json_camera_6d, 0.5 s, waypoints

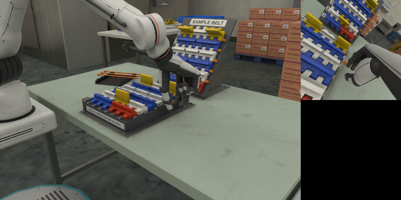R 83 13 880, 3 93 37, 72 -28 63, 21, tips 21 45 177, 33 88 178, 9 88 178, -14 57 94, -30 55 85. Base. Camera 402, -3 -93 -37
{"arm": {"position": [0.083, 0.013, 0.880], "rotation": [-0.693, -0.247, 0.678, 0.721, -0.279, 0.635], "gripper": 0.021, "thumb": [0.021, 0.045, 0.177], "index": [0.033, 0.088, 0.178], "middle": [0.009, 0.088, 0.178], "ring": [-0.014, 0.057, 0.094], "little": [-0.030, 0.055, 0.085]}, "base": [0.000, 0.000, 0.000]}

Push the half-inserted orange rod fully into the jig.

{"arm": {"position": [0.075, 0.010, 0.889], "rotation": [-0.696, -0.252, 0.672, 0.718, -0.278, 0.638], "gripper": 0.021, "thumb": [0.021, 0.045, 0.176], "index": [0.034, 0.088, 0.178], "middle": [0.009, 0.087, 0.178], "ring": [-0.014, 0.057, 0.093], "little": [-0.030, 0.055, 0.085]}, "base": [0.000, 0.000, 0.000]}
